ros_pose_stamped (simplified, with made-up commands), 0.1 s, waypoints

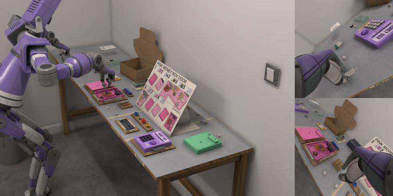R 403 -343 172, 0 0 -100, 91 42 0, 6, tips 15 31 124, 15 62 125, 7 43 74, -10 40 66. L 419 589 19, 0 0 -100, -100 -5 0, 7, tips 15 -31 125, 16 -63 125, 6 -43 74, -10 -40 66. Base. Camera -331 -2338 1122, 40 81 -44, 90 -44 0
right_pose: {position: {x: 0.4027, y: -0.3429, z: 0.1722}, orientation: {x: -0.539, y: -0.842, z: -0.001, w: 0.002}}
right_gripper: {position: 0.0063}
right_thumb: {thumb_x: 0.0149, thumb_y: 0.0314, thumb_z: 0.1244}
right_index: {index_x: 0.0153, index_y: 0.0621, index_z: 0.1253}
right_middle: {middle_x: 0.0066, middle_y: 0.0431, middle_z: 0.0743}
right_ring: {ring_x: -0.0099, ring_y: 0.0403, ring_z: 0.0657}
left_pose: {position: {x: 0.4190, y: 0.5893, z: 0.0190}, orientation: {x: 0.724, y: -0.689, z: 0.000, w: 0.000}}
left_gripper: {position: 0.0072}
left_thumb: {thumb_x: 0.0153, thumb_y: -0.0308, thumb_z: 0.1246}
left_index: {index_x: 0.0155, index_y: -0.0626, index_z: 0.1255}
left_middle: {middle_x: 0.0063, middle_y: -0.0434, middle_z: 0.0742}
left_ring: {ring_x: -0.0100, ring_y: -0.0402, ring_z: 0.0659}
base: {forward: 0.0000, left: 0.0000, turn_left: 0.000}

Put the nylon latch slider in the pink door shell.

right_pose: {position: {x: 0.4020, y: -0.3432, z: 0.1721}, orientation: {x: -0.539, y: -0.842, z: -0.001, w: 0.002}}
right_gripper: {position: 0.0060}
right_thumb: {thumb_x: 0.0153, thumb_y: 0.0314, thumb_z: 0.1244}
right_index: {index_x: 0.0159, index_y: 0.0615, index_z: 0.1253}
right_middle: {middle_x: 0.0061, middle_y: 0.0432, middle_z: 0.0739}
right_ring: {ring_x: -0.0099, ring_y: 0.0399, ring_z: 0.0645}
left_pose: {position: {x: 0.4189, y: 0.5891, z: 0.0169}, orientation: {x: 0.719, y: -0.695, z: 0.001, w: 0.002}}
left_gripper: {position: 0.0080}
left_thumb: {thumb_x: 0.0154, thumb_y: -0.0306, thumb_z: 0.1248}
left_index: {index_x: 0.0154, index_y: -0.0624, index_z: 0.1255}
left_middle: {middle_x: 0.0061, middle_y: -0.0434, middle_z: 0.0740}
left_ring: {ring_x: -0.0100, ring_y: -0.0402, ring_z: 0.0648}
base: {forward: 0.0000, left: 0.0003, turn_left: 0.000}
